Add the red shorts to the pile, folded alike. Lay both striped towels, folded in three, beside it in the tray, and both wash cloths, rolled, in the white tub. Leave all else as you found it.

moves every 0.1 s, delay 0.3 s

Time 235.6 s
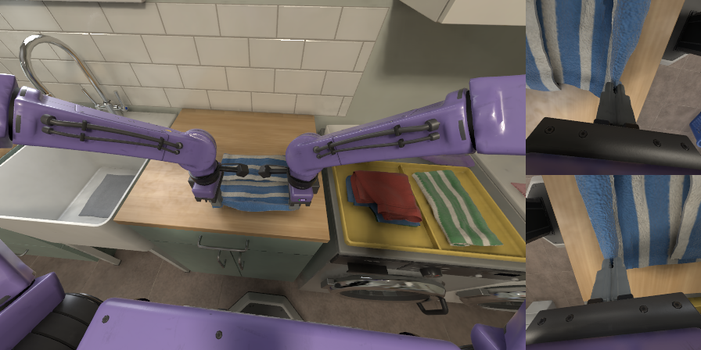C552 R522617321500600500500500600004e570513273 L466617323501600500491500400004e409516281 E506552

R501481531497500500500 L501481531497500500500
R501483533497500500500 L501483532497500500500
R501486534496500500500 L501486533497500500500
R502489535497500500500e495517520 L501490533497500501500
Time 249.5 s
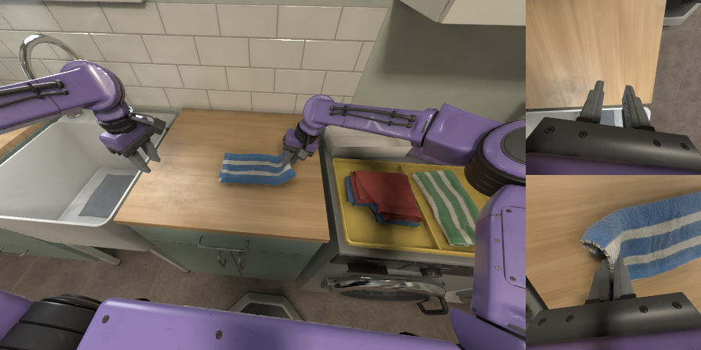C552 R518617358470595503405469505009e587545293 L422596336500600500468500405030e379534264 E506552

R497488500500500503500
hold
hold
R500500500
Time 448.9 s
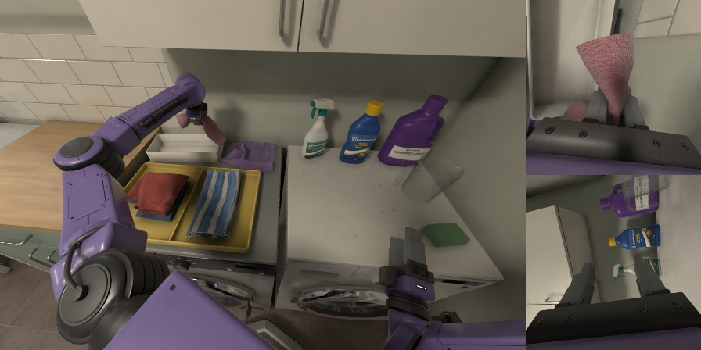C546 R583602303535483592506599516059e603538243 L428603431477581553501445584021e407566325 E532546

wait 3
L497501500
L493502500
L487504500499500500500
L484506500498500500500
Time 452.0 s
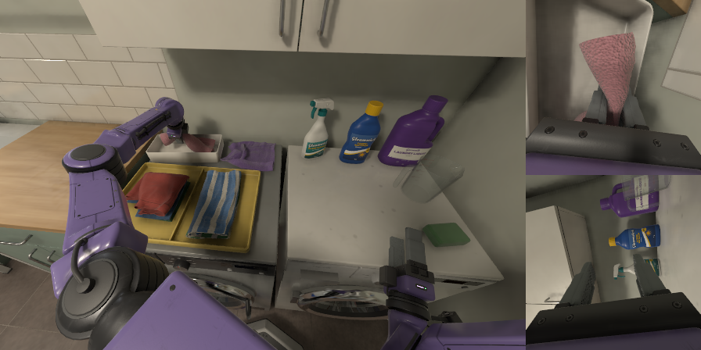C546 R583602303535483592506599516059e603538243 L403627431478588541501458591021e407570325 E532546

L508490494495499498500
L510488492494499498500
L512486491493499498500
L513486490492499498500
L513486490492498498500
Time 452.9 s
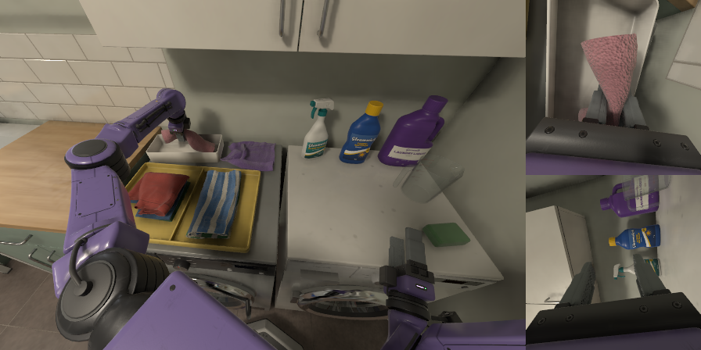C546 R583602303535483592506599516059e604538243 L409621427480593530498469595021e410568327 E532546

L515488490493497496500e508498504
L515488490493497496500
L515488489493497496500
L515488489493497496500
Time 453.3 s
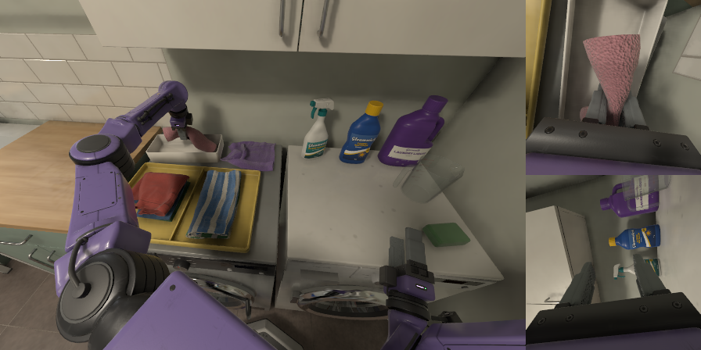C546 R583602303535483592506599516059e603538243 L413616424483596522494477597021e412566329 E532546

L515488489493497496500
L515488489493497495500
L515488490493497495500
L516487490493497493500
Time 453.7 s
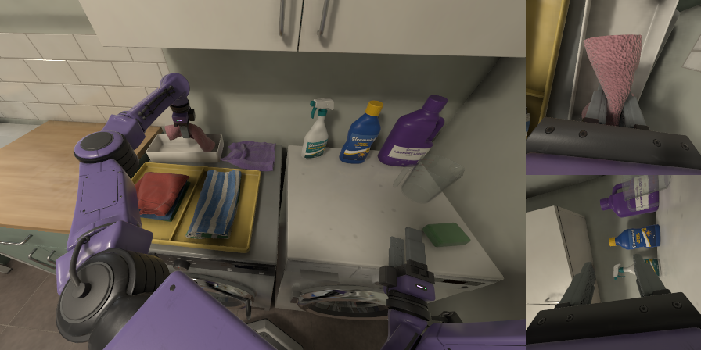C546 R583602303535483592506599516059e603538243 L418612420487598514490485598021e415565330 E532546

L516488490493496492500
L514489491494496492500
L511491493495497494500
L507494495497498496500
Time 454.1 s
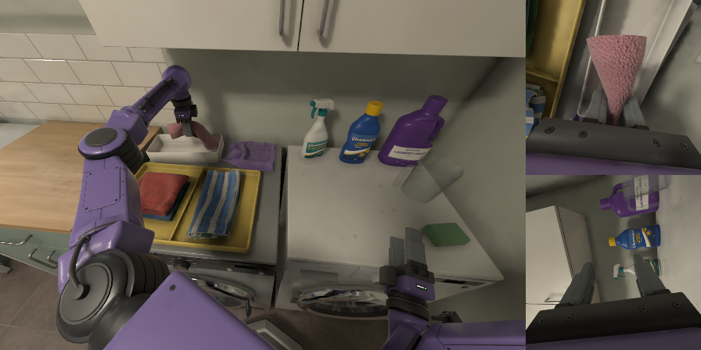C546 R583602303535483592506599516059e603538243 L424608417494600505485494599021e418563331 E532546

L504497497498499498500
hold
hold
L500500500
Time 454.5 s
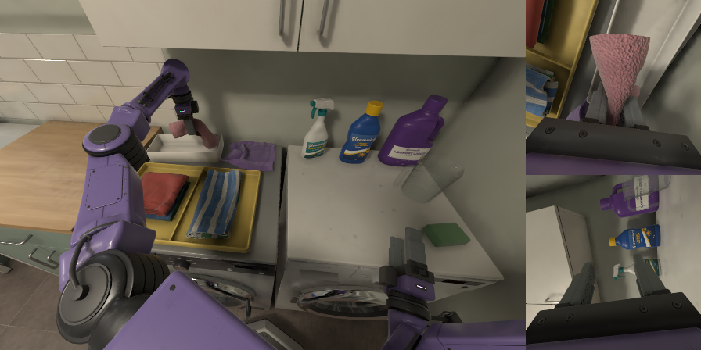C546 R583602303535483592506599516059e603538243 L427606415499600501482499598021e419562332 E532546

hold
hold
hold
hold
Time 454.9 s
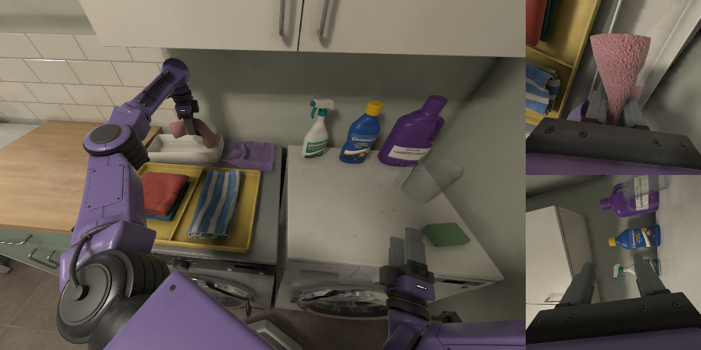C546 R583602303535483592506599516059e603538243 L427606415500600500482500598021e419562332 E532546

hold
hold
hold
hold
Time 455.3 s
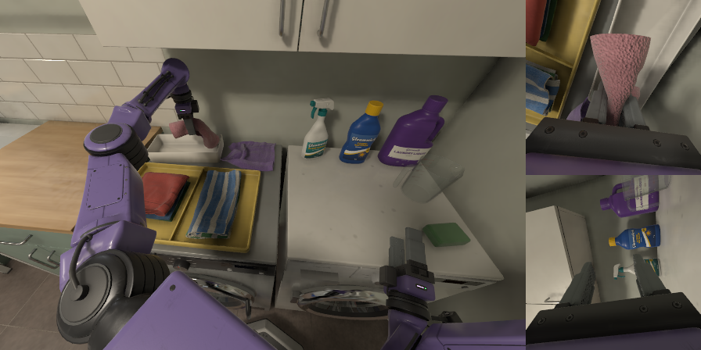C546 R583602303535483592506599516059e603538243 L427606415500600500482500598021e420562332 E532546

hold
hold
hold
L501500499500497500500
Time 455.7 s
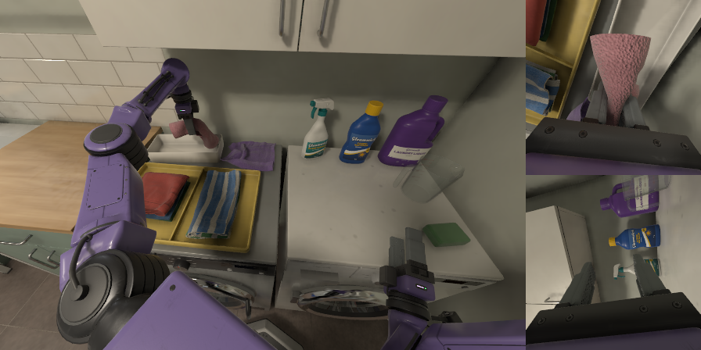C546 R583602303535483592506599516059e603538243 L427606415500600500482500598021e420562332 E532546

L503500499500493500500
L504500498500489500500
L505500498500485500500
L505500498500483500500
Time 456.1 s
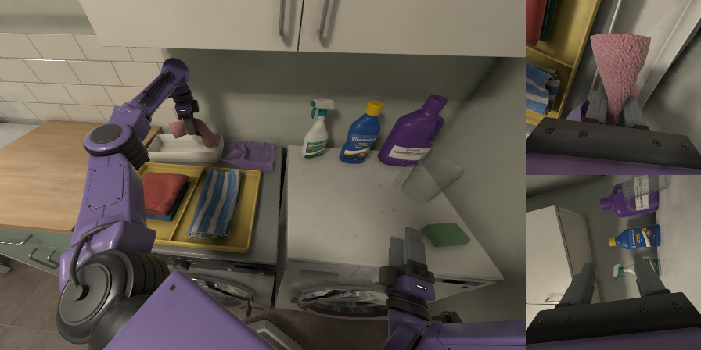C546 R583602303535483592506599516059e603538243 L427606415500600500479500598021e419562332 E532546

L506501498500482500500
L505501498500482500500
L504501498500482500500
L504502498500482500497
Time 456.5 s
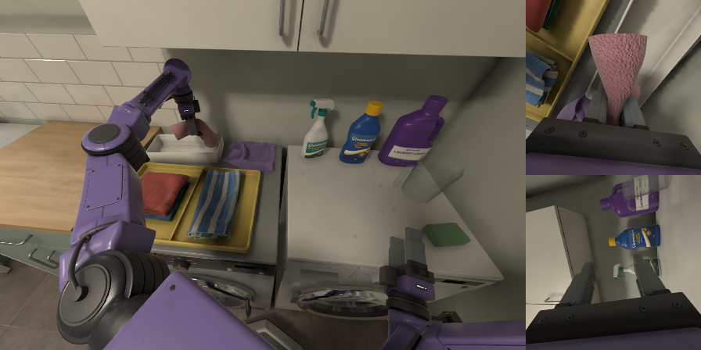C546 R583602303535483592506599516059e603538243 L429606414500600500462500593021e419561332 E532546

L503504498500482500500e497504499
L503506498500482500500
L502507499500483500500
L501507499500485500497
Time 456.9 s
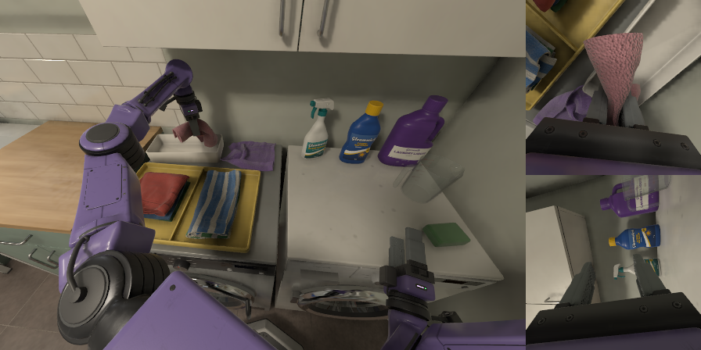C546 R583602303535483592506599516059e603538243 L430607414500600500446500584019e418561331 E532546

L501506499500488500500
hold
hold
L500500500500499499500
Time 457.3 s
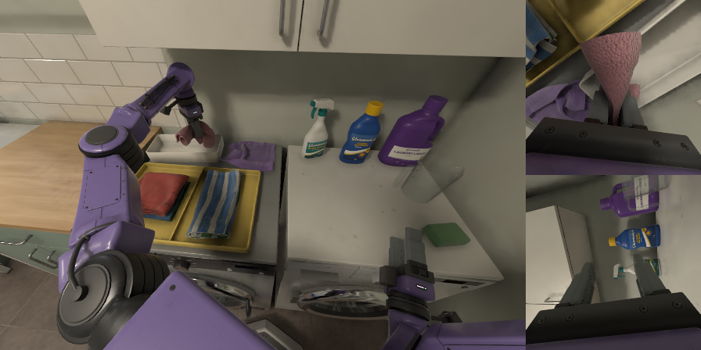C546 R583602303535483592506599516059e603538243 L431609413499600500430500571018e417562331 E532546

hold
hold
hold
hold
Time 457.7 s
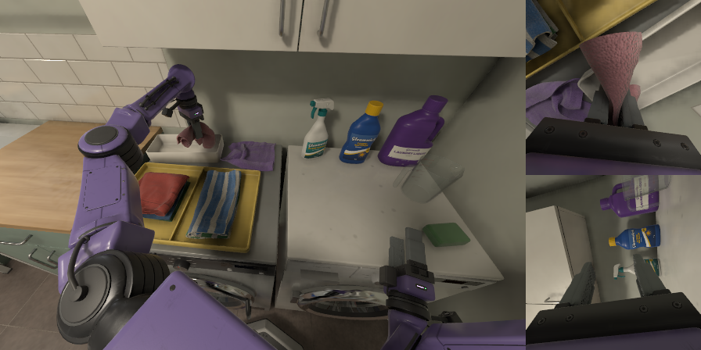C546 R583602303535483592506599516059e603538243 L431610413500600500428500569018e417563331 E532546

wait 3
L498502500500500501500
L496505500499501501500
L492509500498501502500
L490511500498502502500
L487512500497503503500
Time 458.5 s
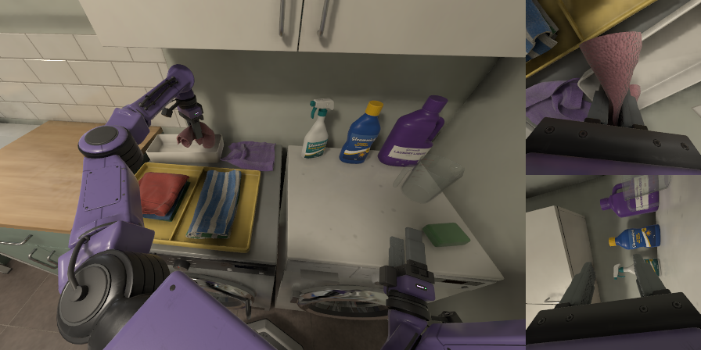C546 R583602303535483592506599516059e603538243 L431610413500600500428500569018e417563331 E532546

L486512501497504503500
L484511501497507504500
L484509502497511505500
L483508503496513506500
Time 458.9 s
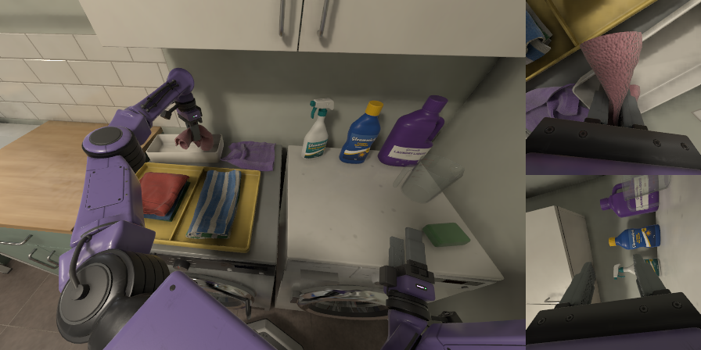C546 R583602303535483592506599516059e603538243 L427614413497600497430500571018e419564332 E532546

L483508504496514506500
L483508504496515506500
L483508503496515506500
L482508503497515506500
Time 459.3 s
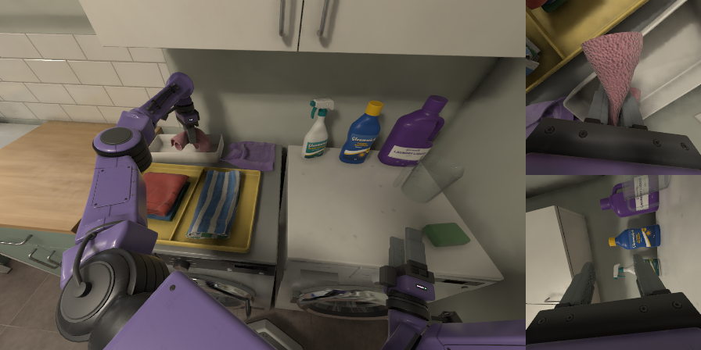C546 R583602303535483592506599516059e604538243 L422617414491599494439500579018e424565334 E532546

L482508503497515506500
L482509503498516506500
L482509503498516507500
L482509503498516507500
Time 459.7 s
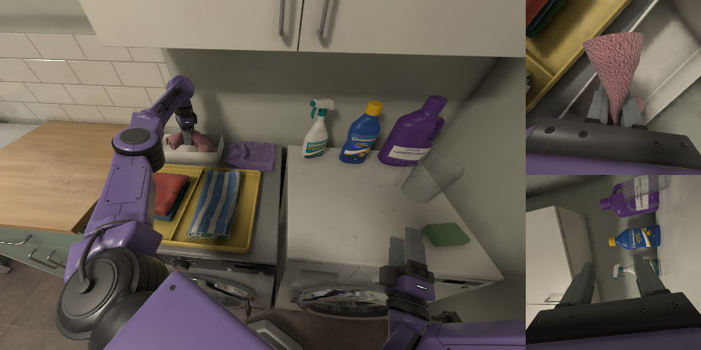C546 R583602303535483592506599516059e603538243 L416620415484598491453500588018e429567336 E532546

L483509502498516507500
L486508502498514505500
L489506501499511504500
L493504501499507503500
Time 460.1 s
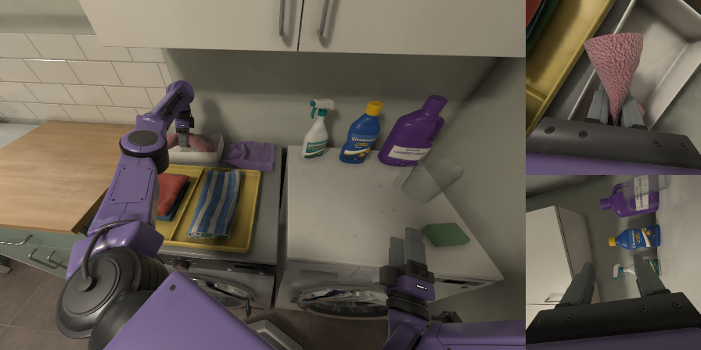C546 R583602303535483592506599516059e603538243 L409623416474596493472500596018e430569337 E532546

hold
hold
hold
hold
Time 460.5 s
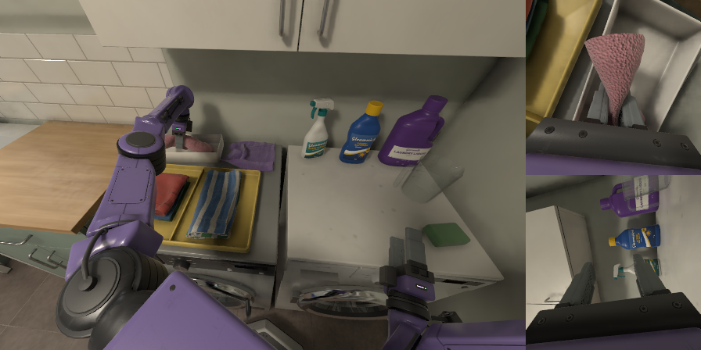C546 R583602303535483592506599516059e604538243 L406625417469595494482500598018e428570336 E532546

L498501500500501500500
L496502500500503501500
L493505500500504502500
L492507499499506503500
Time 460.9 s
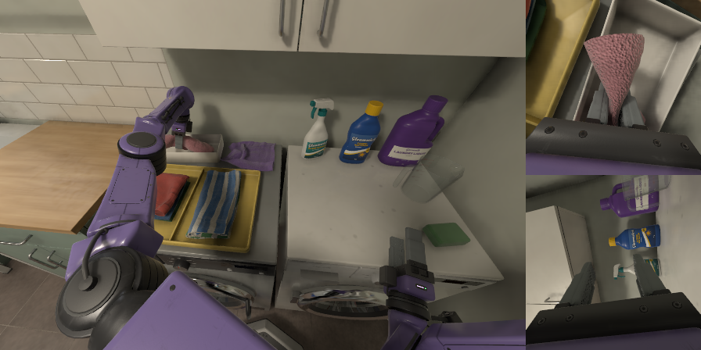C546 R583602303535483592506599516059e603538243 L406625417469595494483500598018e428570336 E532546

L491508499499506503500
L492509499499507503500
L492508500499507503500
L492509500499507503500
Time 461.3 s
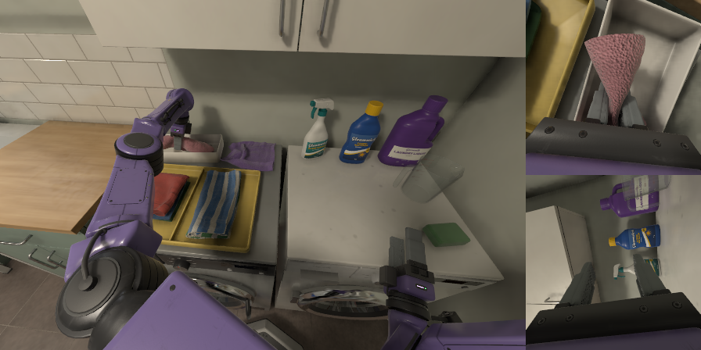C546 R583602303535483592506599516059e603538243 L403628417466594495489501599018e426570335 E532546

L492509500499507503500
L493510500499506503500
L494510499500505503500
L494511499
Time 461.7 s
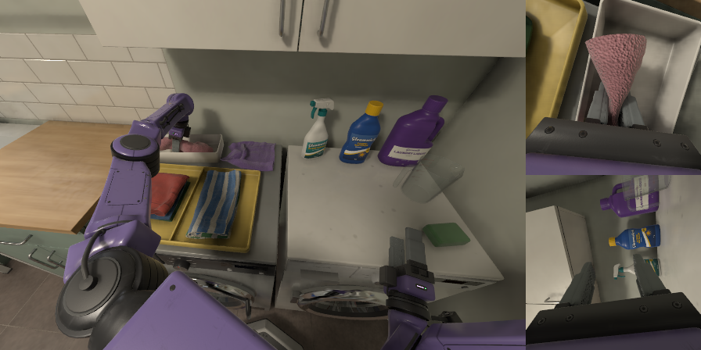C546 R583602303535483592506599516059e603538243 L401631417462593497496502600018e424571335 E532546

L495512499500502501500
L495512499500501501500
L496510500500501501500
L497508501501501501500
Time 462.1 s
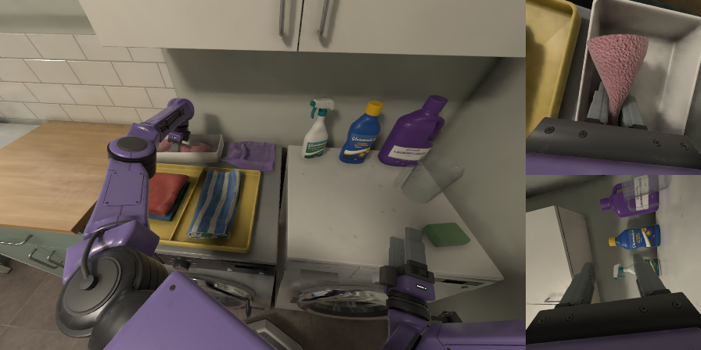C546 R583602303535483592506599516059e604538243 L399634416460592498500502600018e422572334 E532546

L498505504503501501500
L499504507504501500500
L499502510504500500500
L500502510503500500500
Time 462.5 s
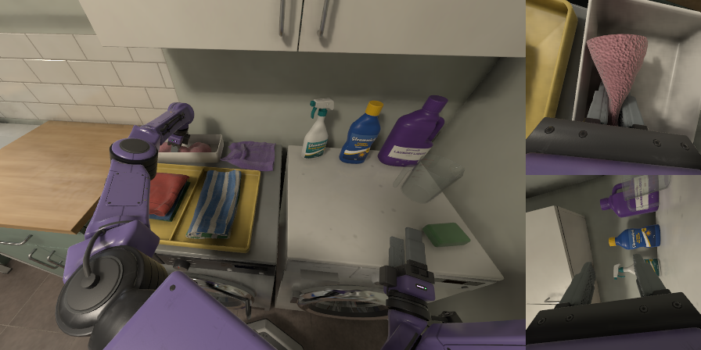C546 R583602303535483592506599516059e603538243 L398637417459591500501500600018e422573334 E532546

L500502508
hold
hold
hold
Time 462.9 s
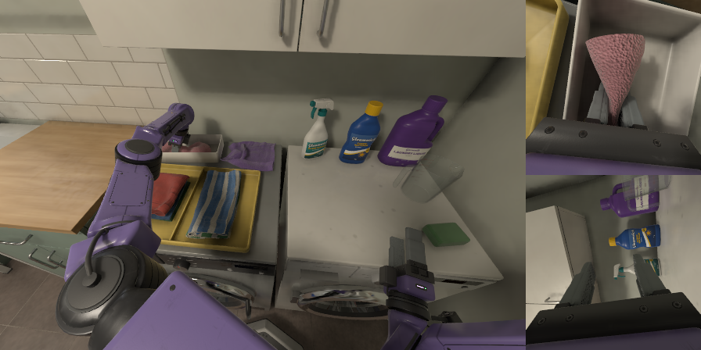C546 R583602303535483592506599516059e603538243 L398637420459591503501497600018e425574335 E532546

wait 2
L500501500501500498500
L500500500502501495500
L500500501503501492500
L500500501503501491507
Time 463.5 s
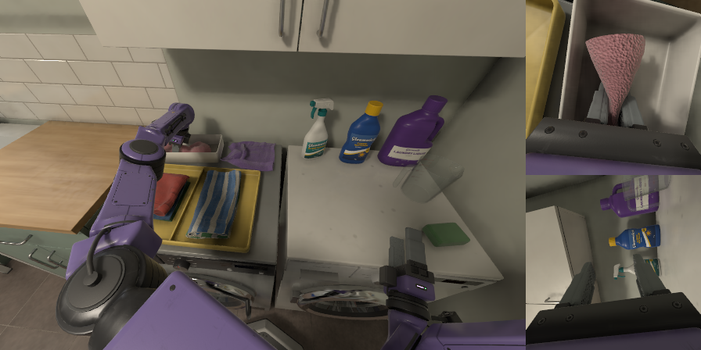C546 R583602303535483592506599516059e603538243 L398637420459591503501497600018e425574335 E532546

L500499501503500492500
L501500502502500495514
L501499502502500497500
L500500502501500498515
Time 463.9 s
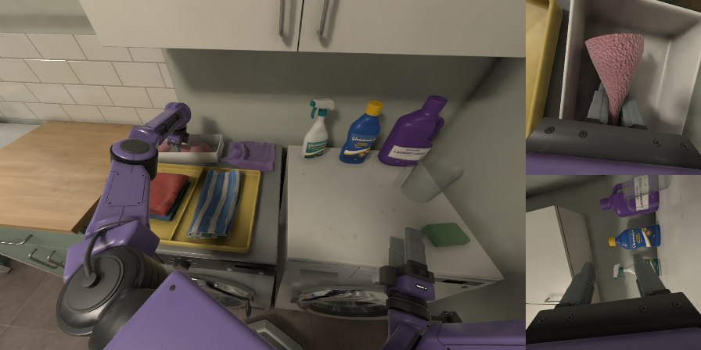C546 R583602303535483592506599516059e604538243 L398637420467594507501494600025e421573334 E532546

Re500499500 L500500502501500499500e497503499
L500500502501500499515
L500499501502500500500
L500498501
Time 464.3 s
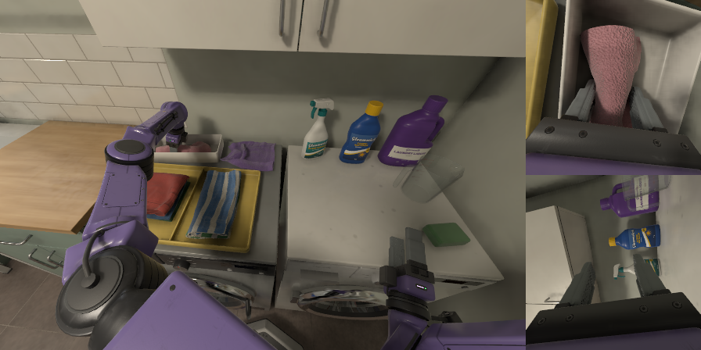C546 R583602303535483592506599516059e603538243 L398637421470595508501491600054e420573333 E532546

L501495500502500499500
L502492499502500498500
L503485498502500498500
L504481497502501498503
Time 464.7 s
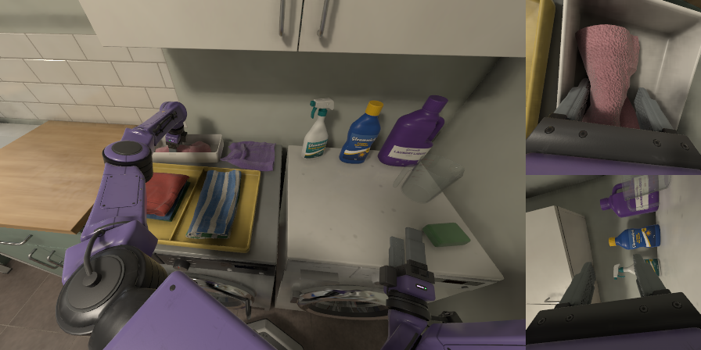C546 R583602303535483592506599516059e603538243 L398637421471595510501490599069e419573333 E532546

L505477496503501497500
L506475496503501497500
L509474495503500496500
L512473495503500496500
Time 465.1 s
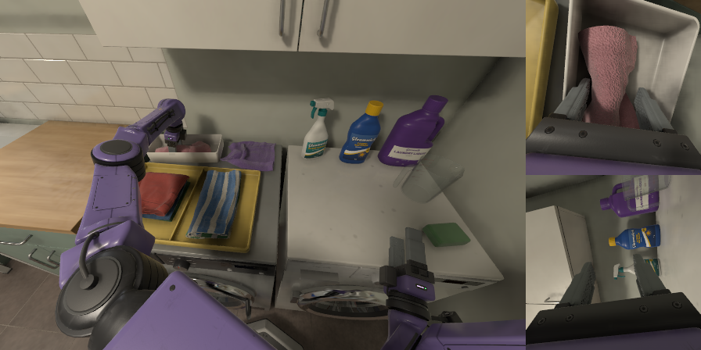C546 R583602303535483592506599516059e603538243 L399631421473596513501487599072e414570330 E532546

L515471494504501495500
L517470494504501495500
L516472494503501495500
L514477495502500496500
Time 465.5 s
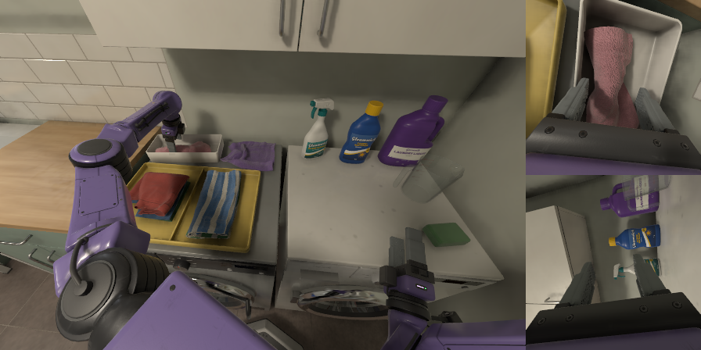C546 R583602303535483592506599516059e603538243 L402624419477596516501483599072e408568326 E532546

L509486497
L504493499501500499500
L501498500
hold
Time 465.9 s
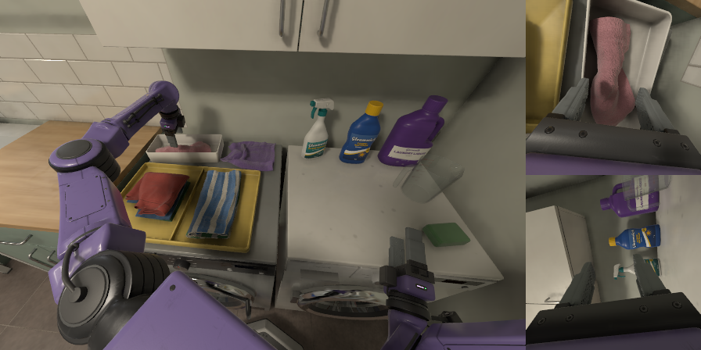C546 R583602303535483592506599516059e603538243 L407615418482596520501480598072e404566324 E532546

hold
L508501501499500500500
L516503503497500499497
L526506506496500499500
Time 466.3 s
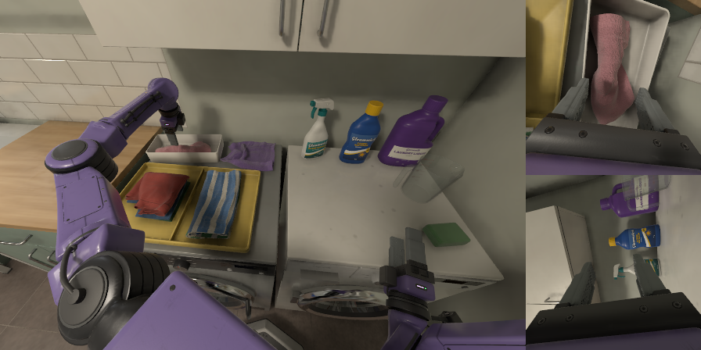C546 R583602303535483592506599516059e603538243 L408614417483596521501479598072e404566323 E532546

L531508508494500498500
L532510507494501498500e528500518
L529512506494501498500e528503517
L524514505495501498500e525506515
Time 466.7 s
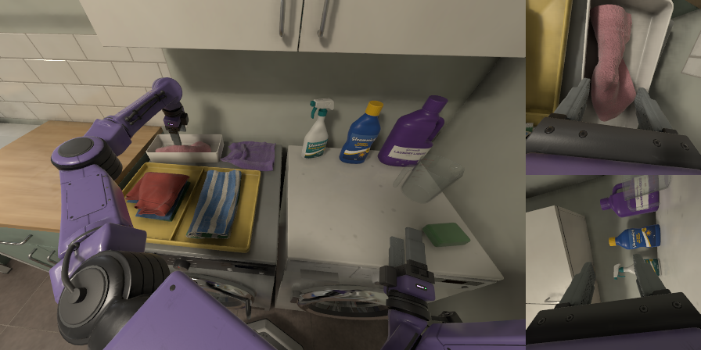C546 R583602303535483592506599516059e604538243 L413615419484597518501482598069e409565327 E532546

L518516504496500499500
L514519503497500499500
L511521502497500499500
L509522502
